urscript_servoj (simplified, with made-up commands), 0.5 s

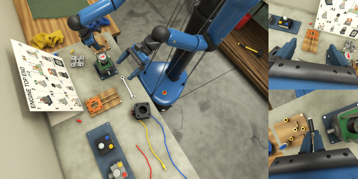R joints -3 42 40 5 -100 13, 581 -172 84, -33 7 -94, 18 98 0, 11. L joints -15 -6 125 -16 -67 -162, 544 151 250, 81 5 -59, 7 -100 0, 94. Torso joints 824. Base. Camera 698 484 853, -22 -33 -92, -88 48 3
right: servoj([-0.0506, 0.7246, 0.6897, 0.0841, -1.7492, 0.2354])
right: rq_move(226)
left: servoj([-0.2623, -0.1087, 2.1758, -0.2873, -1.1686, -2.8272])
left: rq_move(0)
set_torso([0.824])
set_base([0.000, 0.000, 0.0000])

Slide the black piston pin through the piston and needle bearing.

right: servoj([0.0211, 0.5663, 1.0333, 0.3076, -1.7735, 1.0741])
right: rq_move(232)
set_base([0.000, 0.000, -0.0001])
